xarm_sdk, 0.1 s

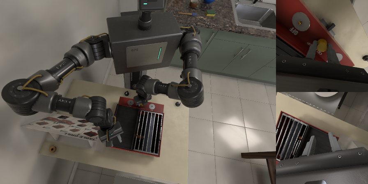R 520 -240 258, 42 11 -90, 25 -97 0, 38. L 285 -37 123, 0 0 -100, -22 98 0, 29. Base. Camera 613 -175 1027, -42 13 -90, 21 98 5
right.set_servo_cartesian([519.9, -239.6, 257.8, -179.8, -25.8, 14.1])
right.set_gripper_position(296)
left.set_servo_cartesian([285.1, -36.8, 123.2, -179.8, -0.2, -167.6])
left.set_gripper_position(223)
base.move(0.0, 0.0, 0.0)

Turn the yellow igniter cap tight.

right.set_servo_cartesian([519.4, -238.3, 258.3, -179.9, -25.8, 14.2])
left.set_servo_cartesian([283.4, -34.8, 124.2, -179.8, -0.2, -180.6])
left.set_gripper_position(187)
base.move(0.1, 0.0, 0.0)
